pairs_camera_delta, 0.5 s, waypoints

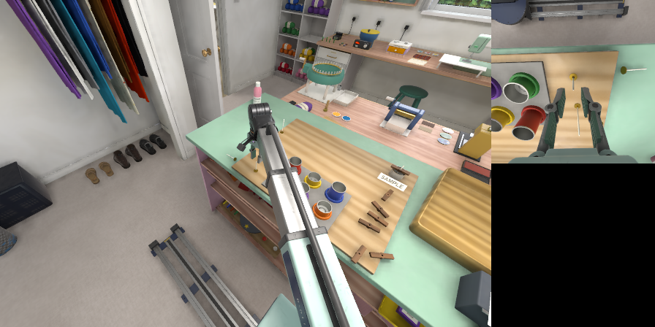R 49 -27 862, 1 68 73, -73 -50 47, 28. Base. Camera 724, 0 -68 -74

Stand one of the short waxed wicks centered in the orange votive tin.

position x=+0 y=+16 z=+17 rotation rx=+0.2 ry=-0.2 rz=+0.2 | base forward=+0 left=+0 turn_left=+0.0
